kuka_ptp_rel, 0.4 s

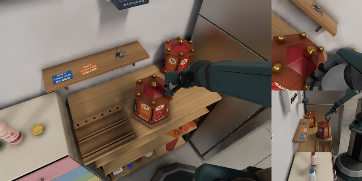R joints 62 -5 135 17 0, 262 -345 205, -3 6 -100, 47 -88 -7, 0, tips 16 41 124, 24 49 125, 6 48 124. Torso joints 577. Base. Camera 317 54 730, 13 -58 -80, -98 -20 -1

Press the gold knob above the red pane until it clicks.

PTP_REL {A1 0.19, A2 -2.65, A3 -1.31, A4 3.84, A5 -0.14}
